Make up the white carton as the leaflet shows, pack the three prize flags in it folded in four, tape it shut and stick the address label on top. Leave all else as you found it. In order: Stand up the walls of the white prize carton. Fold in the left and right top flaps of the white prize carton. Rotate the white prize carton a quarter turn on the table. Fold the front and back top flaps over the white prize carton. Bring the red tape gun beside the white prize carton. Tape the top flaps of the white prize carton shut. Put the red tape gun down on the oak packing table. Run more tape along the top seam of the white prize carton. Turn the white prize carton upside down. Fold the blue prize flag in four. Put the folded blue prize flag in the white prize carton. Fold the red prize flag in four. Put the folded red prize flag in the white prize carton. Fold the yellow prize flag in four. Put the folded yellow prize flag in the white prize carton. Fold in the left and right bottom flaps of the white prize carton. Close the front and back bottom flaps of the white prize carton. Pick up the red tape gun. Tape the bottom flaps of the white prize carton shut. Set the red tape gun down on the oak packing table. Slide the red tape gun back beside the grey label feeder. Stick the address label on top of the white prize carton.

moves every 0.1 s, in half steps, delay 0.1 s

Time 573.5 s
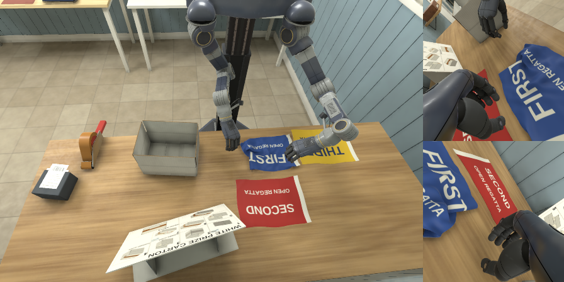C557 R527715384491598481555489417031t515524624i521570625m504570626r488570622l472573610e520691487 L599702363500600500600500507027t515474624i521432626m504432625r488432622l472430609e636668434

R482486496487474513500e400532478
R503494500494470509500e400524468
R524506509504464505500e402516454
R541514517511462502500
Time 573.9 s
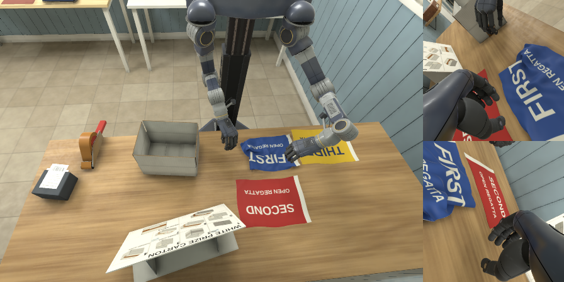C557 R524713382488594469571487431031t515524624i521570625m504570626r488570622l472573610e498698483 L599702363500600500600500507027t515474624i521432626m504432625r488432622l472430609e636668434

R550514522516462501500e422504431
R552510526518462501500e435498424 L500498503
R555500526518462501500e451492419
R552492526518466501500m500500499e465486418
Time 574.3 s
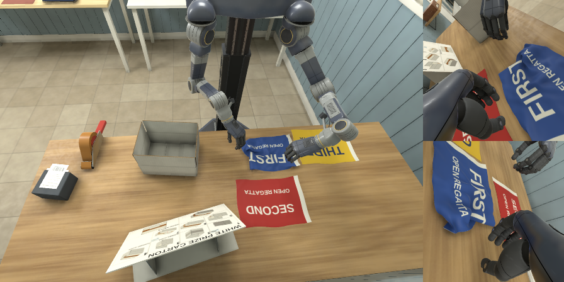C557 R535716387494597477589494454031t515524624i521570625m504570626r488570622l472573610e481699469 L599702363500600500600500507027t515474624i521432626m504432625r488432622l472430609e636668434

R552484526516468501500e478484419
R552478526514470499500e489482423
R551474524514472499500e499478426
R548470524512474499500e506476432
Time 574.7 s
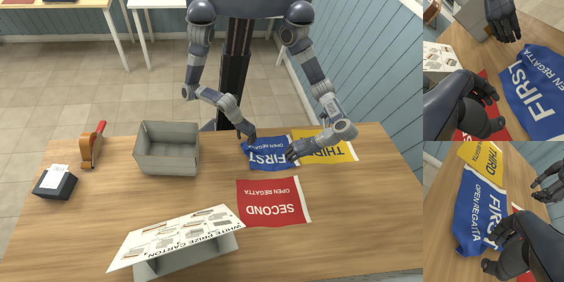C557 R548713392498599489597500478031t515524625i521570625m504570625r488570622l472573610e476696452 L599702363500600500600500507027t515474624i521432626m504432625r488432622l472430609e636668434

R544468524509476498500e514478442
R538468524509478498500e517480449
R534470522507482500500e517480457
R529474518504486499500e516484465
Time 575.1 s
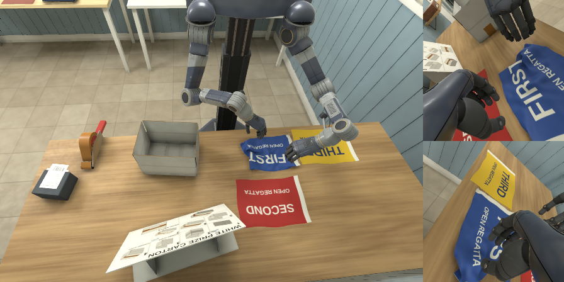C557 R558706397499600496600500497031t515524625i521570625m504570625r488570622l472573610e478691438 L599702363500600500600500507027t515474624i521432626m504432625r488432622l472430609e636668434

R522478516504488499500e515488473
R514484512504492499500
R506490508502496499500
hold
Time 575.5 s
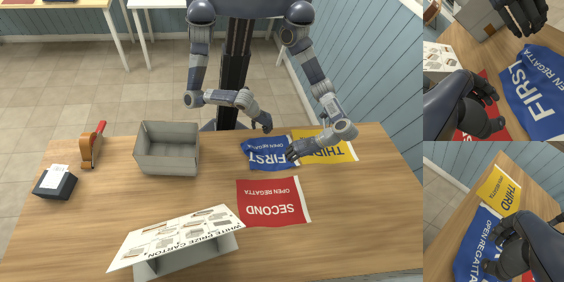C557 R563701401500600500600500506031t515524625i521570625m504570625r488570622l472573610e482688432 L599702363500600500600500507027t515474624i521432626m504432625r488432622l472430609e636668434

hold
hold
R512518506 L480516500t500502500i500498500m500498500r500497500l500497500
R527536509 L462534499
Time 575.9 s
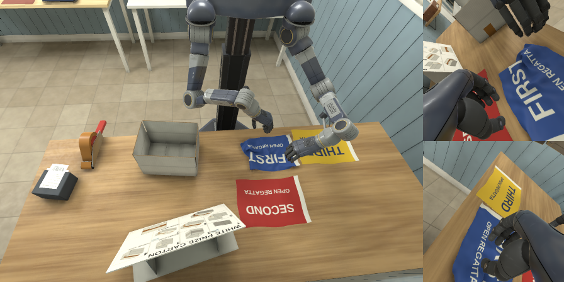C557 R564701401500600500600500506031t515524625i521570625m504570625r488570622l472573610e482688432 L598702363500600500600500507027t515474624i521432626m504432625r488432622l472430609e636668434

R533542510 L456542498t500502500m500498500r500498500
R533542510 L456540498500500500500
R531542511 L456540498e482506493
R530542510 L456540498
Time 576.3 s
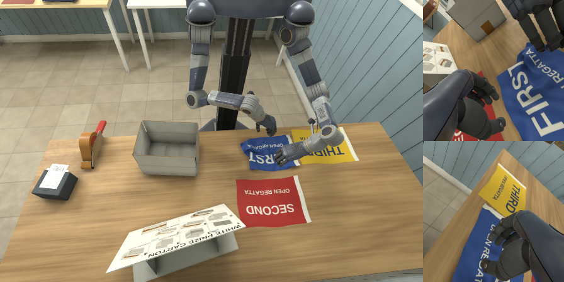C557 R572711403500600500600500507031t515524625i521570625m504570625r488570622l472573610e484689434 L589712362500600501600500507031t515476624i521430626m504430625r488429622l472427609e631672434

R526544508 L464542499500500500500
R518548507 L470548500
R511550504 L480552500
R507548502 L487552503
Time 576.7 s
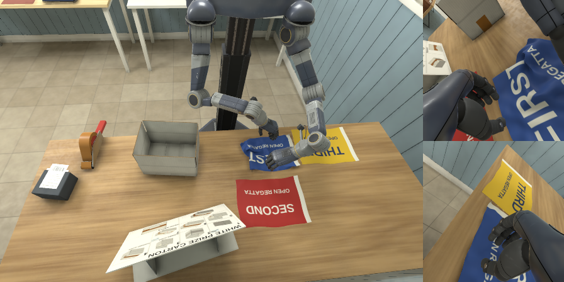C557 R577722404500600500600500507031t515524625i521570625m504570625r488570622l472573610e487690436 L581722362500600501600500507031t515476624i521430626m504430625r488429622l472427609e627674433

R504530502 L494530502
L498508501
hold
hold
hold
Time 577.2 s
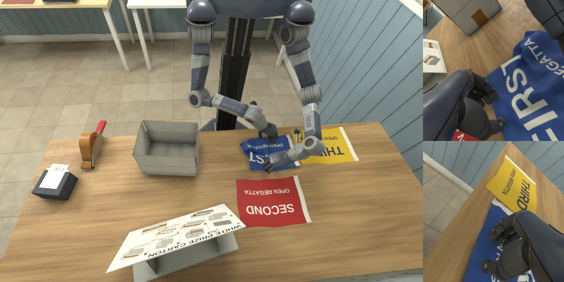C557 R578727404500600500600500507031t515524625i521570625m504570625r488570622l472573610e487691438 L581728362500600501600500507031t515476624i521430626m504430625r488429622l472427609e625676433

hold
hold
L498496504
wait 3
R500510503 L498510501
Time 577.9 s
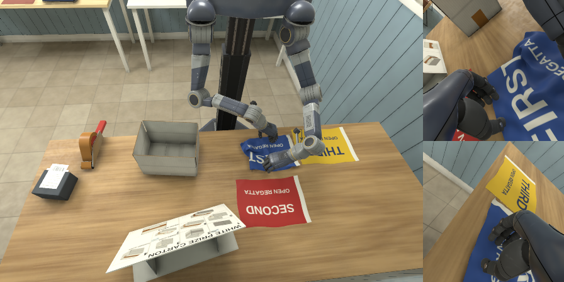C557 R578727404500600500600500507031t515524625i521570625m504570625r488570622l472573610e487691438 L581728362500600501600500507031t515476624i521430626m504430625r488429622l472427609e625676434

R501520504 L500520503
R502524503 L498524504
R502524503 L500522503
R500514503 L500512503
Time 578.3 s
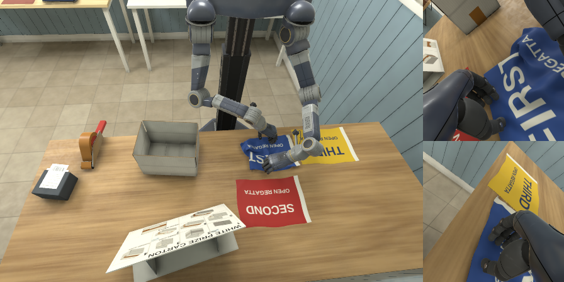C557 R578731404500600500600500507031t515524625i521570625m504570625r488570622l472573610e487692439 L581731362500600501600500507031t515476624i521430626m504430625r488429622l472427609e624677434

hold
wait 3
R498500501 L498502501
R498502501 Lm500500501
Li499499500
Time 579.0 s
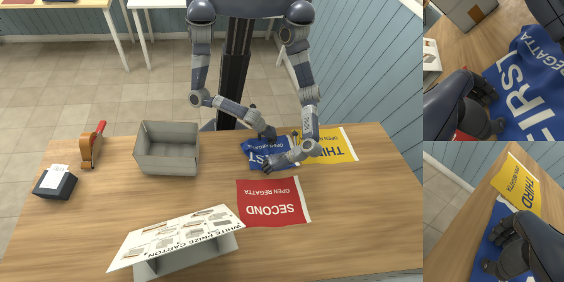C557 R578733405500600500600500507031t515524624i521570625m504570625r488570622l472573610e487692439 L581733362500600501600500507031t515476624i521431625m504430625r488429622l472427609e623677434

Rt500505500i500496500m500496500r500495500l500496500 Lt500494500i500505500m500505500r500506500l500505500
hold
Rt500505500i500496500m500496500r500494500l500495500 Li500505500m500505500r500506500l500505500
Rt500505500i500496500m500496500r500494500l500495500 L500502503t500495500i500506500m500505500r500506500l500505500
Rt500505500i500496500m500496500r500494500l500494500 Lt500495500m500505500r500506500l500505500
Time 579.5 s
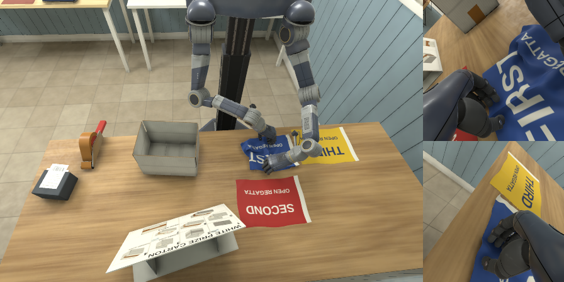C557 R578733405500600500600500507024t515528625i521566625m504566625r488565622l472569610e487692439 L580733362500600501600500507021t515471625i521435625m504435625r488435622l472432609e623677434

Ri500496500m500496500r500494500l500494500 Li500506500m500505500r500506500l500504500
Rt500505499i500496500m500496500r500494500l500494500 Lt500495500i500506500m500505500r500506500l500504500
Rt500505499i500496500m500496500r500494500l500494500 Lt500495500i500506500m500505500r500506500l500504500
Rt500505500i500495500m500496500r500494500l500494500 Lt500494500i500506500m500505500r500506500l500504500
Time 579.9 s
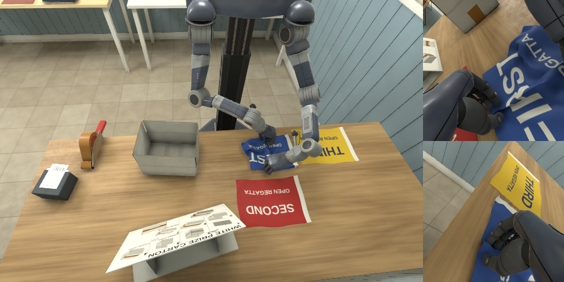C557 R578733405500600500600500507014t515532625i521562625m504561625r488558622l472561610e487692439 L580733362500600501600500507010t515467625i521442626m504441625r488443622l472438609e623677434

Ri500495500m500496500r500494500l500494500 Lt500494500i500506500m500505500r500506499l501504500
Rt500504500i500495500m500495500r500494500l501494499 Lt500492499i500507499m500506499r500506499l501504500
Rt500505500i500495500m500495500r500495499l501494499 Lt501495499i500507498m500502499l500505500
Rt500506500i500495500m500494500 Lt501490497i499506498m500503499l500508500
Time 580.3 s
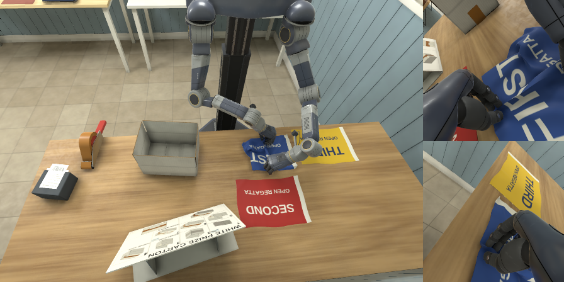C557 R578733405500600500600500507006t515536625i521556626m504557626r487550622l472553609e487692439 L580733362500600501600500507001t514463625i521448626m504445626r488450621l473443609e623677434

Rt500502499i500494499m500495499 L500502503t502485495i499508497m500504498r500501500
R498502501i500493499m500498499 Lt502481493i499510496m500505498
R498500501t500508498i500497499m501496498 Li499510496
R498500501t500515496i500496498m501495498
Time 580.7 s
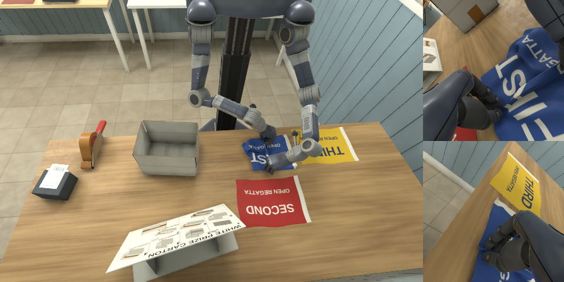C557 R578733405500600500600500507005t515534625i521552626m503556627r487547621l473549609e487692439 L581733362500600501600500507000t514461625i522449626m504446625r488453621l472451609e623677434

Rt501520494i499493497m501493497
Rt501521493i499492497
hold
hold
R500478503 L501480502
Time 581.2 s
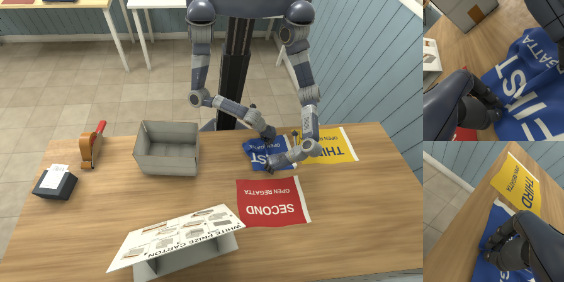C557 R578733405500600500600500507002t516537625i521551626m504557627r487547621l473549609e487692439 L581733362500600501600500507000t514461625i522449626m504447625r488453621l473451609e623677434

R501456504 L501458502
R502446503 L503444500t502483494
R502446506 L503444500497500500500
R503446508 L504446502
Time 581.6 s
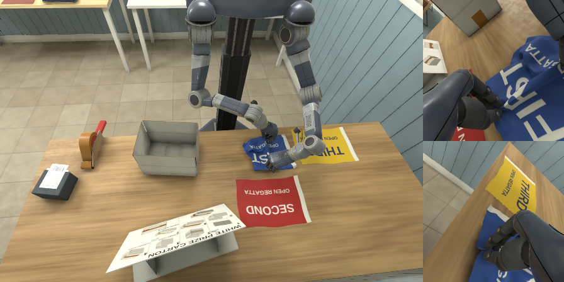C557 R579725405500600500600500506002t516537625i521552626m504557627r487547621l473549609e488691437 L581725362500600501600500507000t514460625i522448626m504447625r488453621l473451609e625676434

R505446506 L507446502
R509448506 L510446503
R511448504 L510448503
R509446506 L509448506
